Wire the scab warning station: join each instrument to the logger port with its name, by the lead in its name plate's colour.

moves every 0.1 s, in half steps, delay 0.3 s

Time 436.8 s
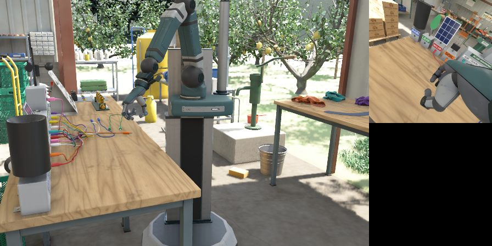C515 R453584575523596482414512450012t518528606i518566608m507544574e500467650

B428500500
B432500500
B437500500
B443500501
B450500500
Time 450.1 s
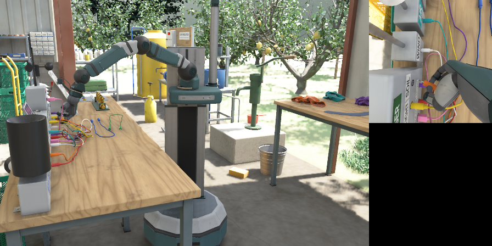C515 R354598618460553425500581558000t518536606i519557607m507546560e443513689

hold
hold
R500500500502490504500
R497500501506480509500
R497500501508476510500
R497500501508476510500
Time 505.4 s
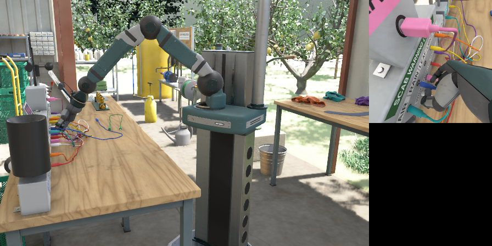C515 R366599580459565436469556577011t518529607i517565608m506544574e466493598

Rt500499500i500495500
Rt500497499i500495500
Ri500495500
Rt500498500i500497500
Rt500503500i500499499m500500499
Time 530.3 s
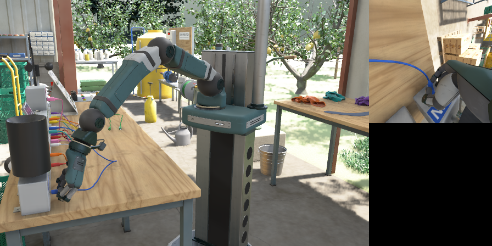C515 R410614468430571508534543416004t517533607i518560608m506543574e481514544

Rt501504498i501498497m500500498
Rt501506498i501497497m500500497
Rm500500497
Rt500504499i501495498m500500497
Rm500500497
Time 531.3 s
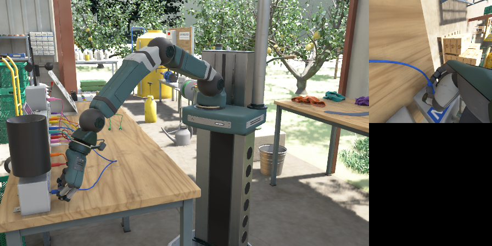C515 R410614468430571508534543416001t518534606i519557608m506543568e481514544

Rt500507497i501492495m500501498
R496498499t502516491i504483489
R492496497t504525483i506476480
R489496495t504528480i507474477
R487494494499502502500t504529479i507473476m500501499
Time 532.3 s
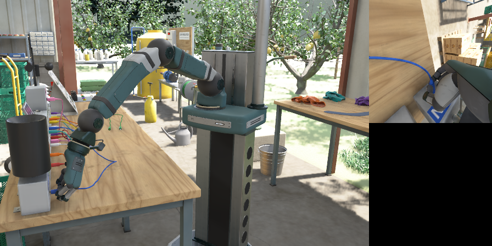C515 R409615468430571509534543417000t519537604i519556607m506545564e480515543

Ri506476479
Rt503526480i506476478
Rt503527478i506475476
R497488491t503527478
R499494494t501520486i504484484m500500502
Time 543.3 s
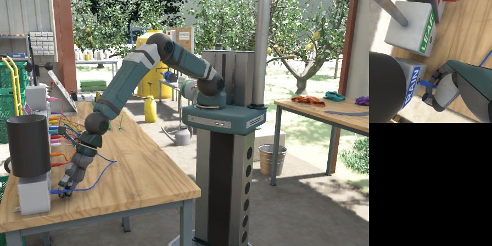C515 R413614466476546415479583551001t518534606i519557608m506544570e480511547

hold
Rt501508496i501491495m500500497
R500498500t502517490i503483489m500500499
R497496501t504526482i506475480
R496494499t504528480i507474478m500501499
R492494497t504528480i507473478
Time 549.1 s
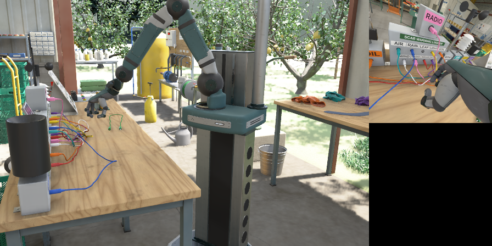C515 R403590600491596474407501536011t517528607i518566608m506544574e493473604

R489528609534480498500
R491532606534480498500
R495538604535480497500
R498540602534480496500
R501544601534482496500
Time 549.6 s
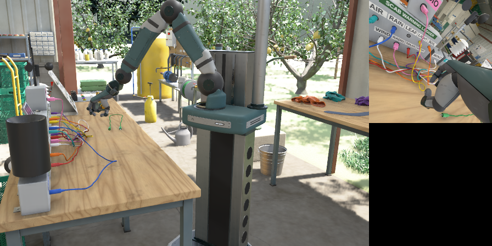C515 R399595628493600502402493520011t517528607i518566608m506544574e487476612

R505544599532482495500
R507542595533482493500
R511536586529484492500
R511532574526486493500
R512524558520490494500
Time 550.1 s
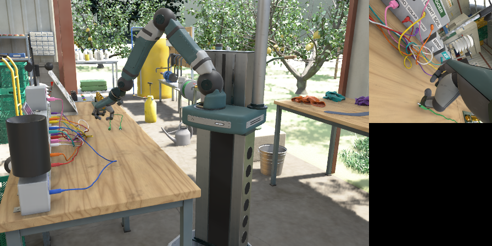C515 R399606654495595530400494501011t517528607i518566608m506544574e479484622

R509520544515492495500
R507510526508496498500
R503504509
hold
hold
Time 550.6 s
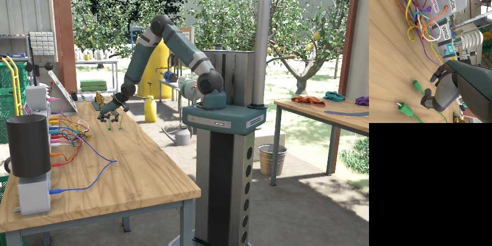C515 R401613670496589546400500490011t517528607i518566608m506544574e475490630

hold
hold
R501500503
hold
hold
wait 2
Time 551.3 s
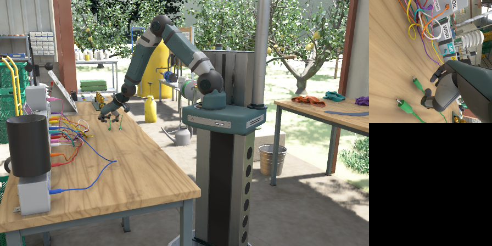C515 R401613670496588547400500490011t517528607i518566608m506544574e475490631

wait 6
R499516497
R498534496
R498540496
R498536499
R500528500
R500520500
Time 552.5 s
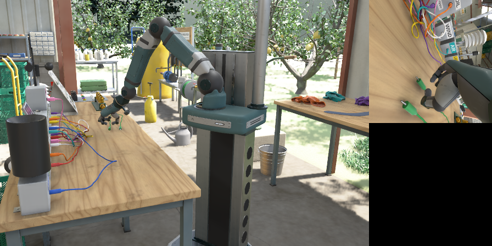C515 R401617670496588547400500490011t517528607i518566608m506544574e473493632

R500512500
hold
R501502498
Rt500505500i500495500
hold
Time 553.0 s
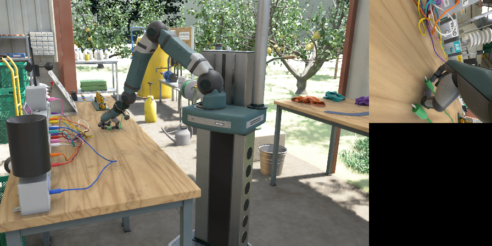C515 R401622670495588547400500490011t517528606i518566608m506544574e469497633

hold
Ri500495500
hold
Rt500501500i500496501
Ri500501500
Rt500500499i500499499m500500499
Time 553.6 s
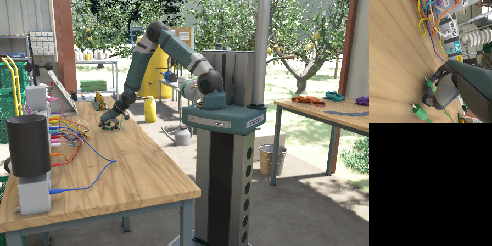C515 R401622670495588547400500490004t517533606i518561607m506544574e469497633

Rt501502498i501497498m500500497
Rt501503498i501495498
Rm500500497
R502500501491508499500t500504499i500495499m500500497
R501500503481518500500m500500497
R501500503474526500500t500503499m500500497
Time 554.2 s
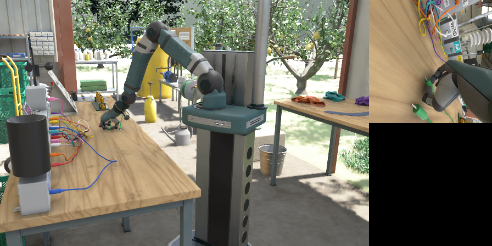C515 R401623670495588547400500490002t518534605i519558607m507544572e469497633

R501500503474528500500t500502499i500498499m500500497
R499500502475528503500t500501499m500500497
R500498500476530504500
R500500500476530504500t500501500m500501500
R501500503478530505500m500500501
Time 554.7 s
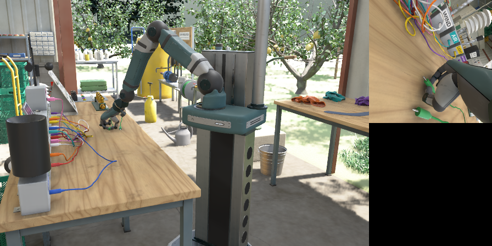C515 R401623670503595530400500508002t518534606i518558608m507544567e470497634

R502500501480530506500
R502500501478530507500
R502500501480530509500
R502500501481530511500
R502500501481530511500
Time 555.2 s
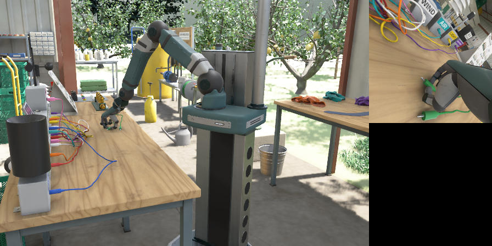C515 R401623669504599510406500534002t518534606i518558607m507544567e471497635

R502500501481532511500
R502502501482530512500
R503502499481530514500
R501502498483530515500
R500500500482530517500
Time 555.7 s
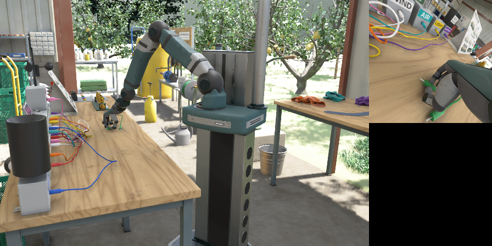C515 R401623669494600492419500559002t518534606i518558607m507544567e471496636

R502502501484530518500
R503500499485528519500
R503502499484528521500
R503502499486526522500
R502502501486526525500
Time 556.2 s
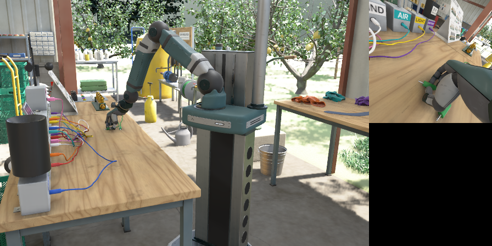C515 R401623668477595481437500578002t518534606i518558607m507544567e471497637

R501502498486524525500
R501502498487524527500
R501502498487522527500
R502502501489520528500
R503502499490518527500
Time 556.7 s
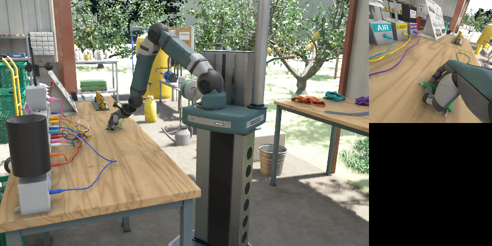C515 R400623668453586478457500590002t518534606i518558607m507544567e470498638

R500502500494512517500
R500502500497504508500t500502499i500497499
Ri500498499
Ri500497499
Rt500503499m500501499
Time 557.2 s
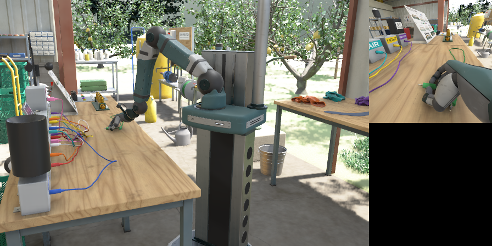C515 R400622668434572479470500595002t518534606i518558607m507544566e468503639

Rt500504498m500501498
Ri501496498m500501498
Rt501505498i501495498m500500498
R500496500t501507496i501493496m500500499
R500478500t502515492i503487492m500500501
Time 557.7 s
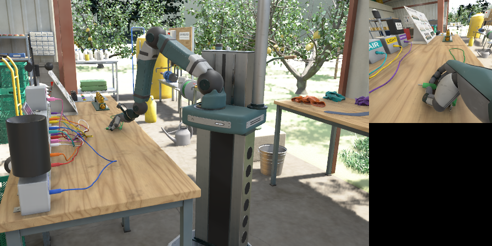C515 R400623668434572479470500595002t517534606i518558607m507545565e468503639

R499454502m499500500
R499426502i503487493m500500499
R500406500497502501500
R501394496496502499500
R497394491492502497500
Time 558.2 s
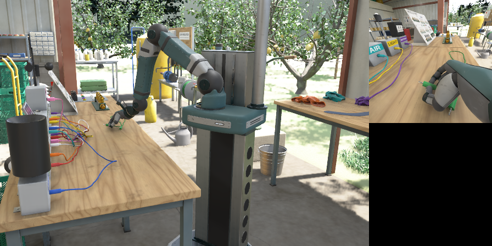C515 R400617668434572479470500595001t518535606i519557607m506545564e470499638

R482404469486500496500
R463420447478500493500
R449440428475498491500
R444456418473498490500t501516491i503485490
R445466409473498487500t502519489i504483488
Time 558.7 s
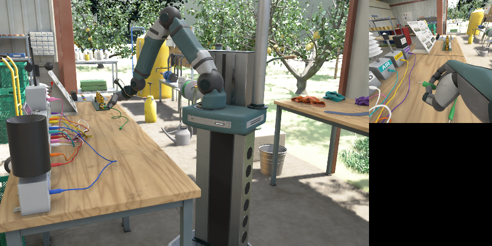C515 R398591664435571474471508595001t518535606i518557608m507545563e484482628

R446472403473500487500t502521487i504480486
R450472401474500485500t503524484i505478483
R456474400477500485500t503526481i506476480
R464472398478502483500t504528478i507474477
R469474394480502482500
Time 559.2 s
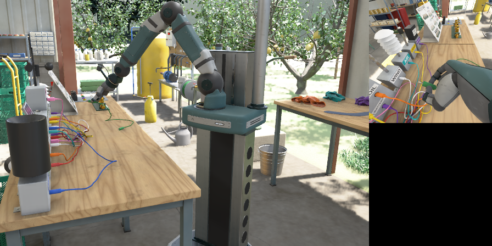C515 R385581642442570457473533590001t518535606i519557608m507545563e487477619

R473478392481502481500
R477488389481502481500
R479510393486502481500
R479534403488502482500
R478564431493502488500
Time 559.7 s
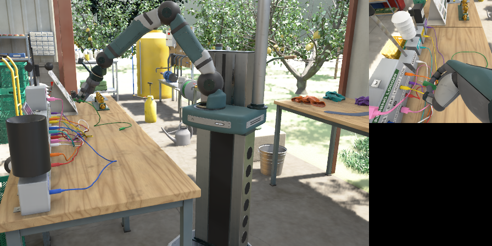C515 R377575616452569446481553583000t518536606i518557608m507545563e484478611

R476584456496500495500t503525482i506475480
R472582470498498499500t502522485i505477483m500500499
R469568475498498499500t503525482i506475480
R467548481500498500500t503527479i507473477
R470534488500498500500t503524482i506476480
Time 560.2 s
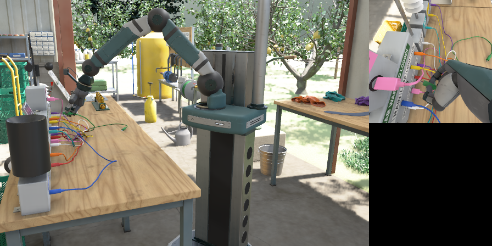C515 R371589597459570441489560579000t518536606i518557608m507545563e474485604

R483518494t502521485i505478483m500501498
Rt501517489i504481487
Rt501516490i503483490
Rt501515491i503484491m500500501
hold
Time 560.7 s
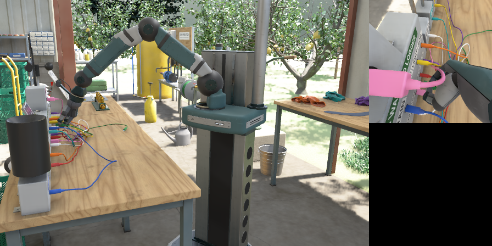C515 R365598593461570440488561579000t518536606i518557608m507545561e464495603

hold
hold
R511500505502496501500
R522500510504492501500
R526498512506490502500
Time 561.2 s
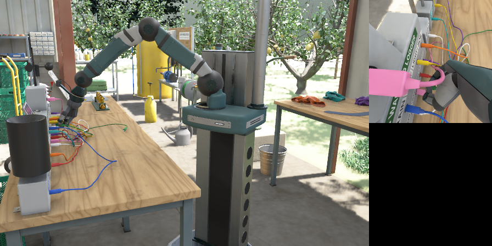C515 R365598593460570440488561579001t518535607i519557608m507546562e464495603

R522500510503492502500
R513500506
hold
hold
hold
